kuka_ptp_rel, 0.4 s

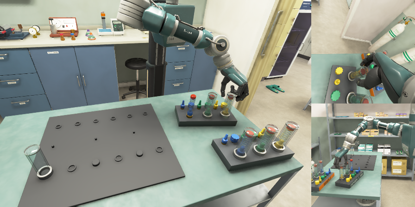R joints 105 33 -115 102 76 -39 39, 573 5 145, 0 0 -100, 77 63 0, 43, tips 15 18 125, 24 76 126, 6 76 126, -10 41 66, -22 39 60. Torso joints 731. Base. Camera 952 -562 501, -72 39 -57, 45 89 4

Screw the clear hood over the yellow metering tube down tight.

PTP_REL {A1 -8.60, A2 1.42, A3 10.76, A4 -10.07, A5 29.13, A6 -5.59, A7 -55.33}
GRIP(42.5)
